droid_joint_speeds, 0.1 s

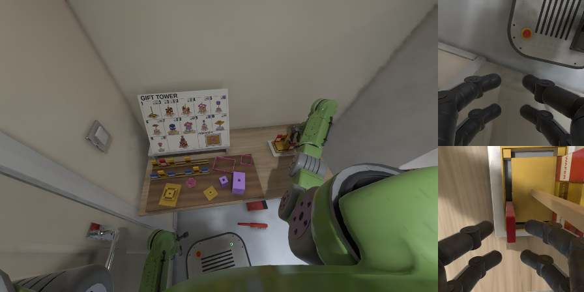R joints 43 30 30 45 134 132 97, 491 -572 938, 3 1 -100, 99 -13 3, 30, tips 18 -23 147, 18 23 147, -18 18 147, -18 -18 146. L joints -4 -54 35 88 23 -81 38, 196 190 678, 0 0 -100, -98 -20 0, 21, tips 18 18 146, 18 -18 147, -18 -18 147, -18 18 147. Torso joints 757. Base. Head -14 53. Camera 103 -20 1596, 58 -14 -80, -24 -97 0

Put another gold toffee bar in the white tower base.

[-0.01, -0.03, 0.41, -0.07, -0.37, 0.55, -0.36, 0.76, 0.000, 0.000, 0.000, 0.000, 0.000, 0.000, 0.000, 0.000, 0.000, 0.000, 0.000, 0.000, 0.01, 0.00, 0.00, 0.00, 0.00, 0.01, -0.01, 0.84, 0.000, 0.000, 0.000, 0.000, 0.000, 0.000, 0.000, 0.000, 0.000, 0.000, 0.000, 0.000, 0.001, 0.000, 0.000, 0.00, 0.00, 0.00]
